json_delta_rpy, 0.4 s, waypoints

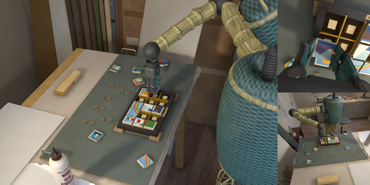R 594 -284 1010, 0 0 -100, 4 100 0, 51. Base. Camera 86 961 2073, 34 -70 -63, -92 -38 -8

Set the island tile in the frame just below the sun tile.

{"arm": {"position": {"x": -10.2, "y": 10.0, "z": -12.5}, "rotation": {"roll": 0.3, "pitch": 0.2, "yaw": 2.4}, "grip": 0.41}, "base": {"forward": 0.1, "left": 0.0, "turn_left": 0.0}}
